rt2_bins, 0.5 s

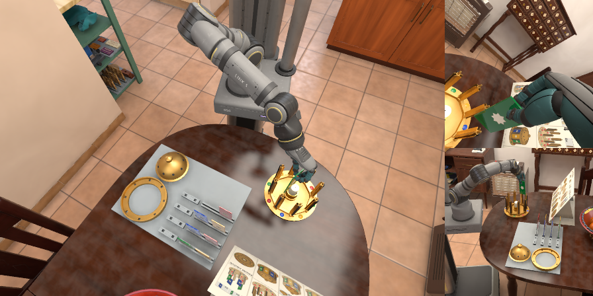R 464 228 277, 14 -2 -99, 57 82 6, 0, tips 13 33 105, 18 45 105, 3 45 106. Base. Camera 776 93 918, -48 -13 -87, -22 97 -2

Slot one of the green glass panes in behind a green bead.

0 108 190 123 125 124 178 253 128 128 128 128 128 128 128 128 128 128 128 128
